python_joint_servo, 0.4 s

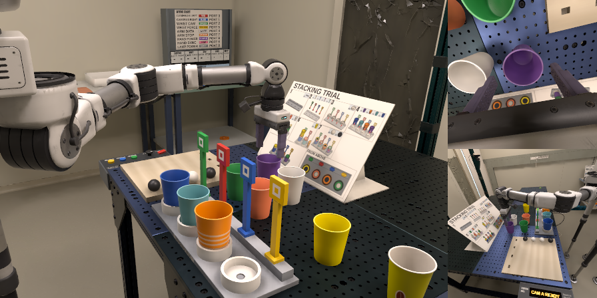R joints -51 95 88 75 85 93 155, 836 140 121, 0 0 -100, -1 100 0, 91. Torso joints 607. Base. Camera 214 -676 492, 47 81 -35, 87 -49 1
arm.servo_j([-0.885, 1.665, 1.543, 1.304, 1.490, 1.624, 2.711])
arm.gripper.move(0.091)
torso.move(0.607)
base.move(0.000, 0.000, 0.000)

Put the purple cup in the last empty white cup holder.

arm.servo_j([-0.887, 1.627, 1.573, 1.311, 1.519, 1.585, 2.708])
